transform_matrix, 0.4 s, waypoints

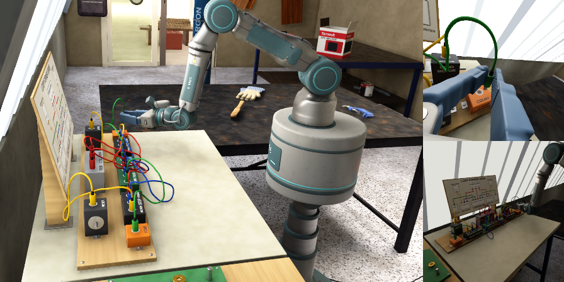R 717 -139 111, 87 -48 -14, -48 -88 3, 12. Base. Camera 630 1396 655, -15 -91 -38, -99 13 7
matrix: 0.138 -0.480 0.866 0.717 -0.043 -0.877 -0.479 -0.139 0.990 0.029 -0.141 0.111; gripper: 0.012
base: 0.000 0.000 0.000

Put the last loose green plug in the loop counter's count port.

matrix: 0.141 -0.488 0.862 0.735 -0.044 -0.873 -0.487 -0.140 0.989 0.031 -0.144 0.093; gripper: 0.000
base: 0.001 0.001 0.000
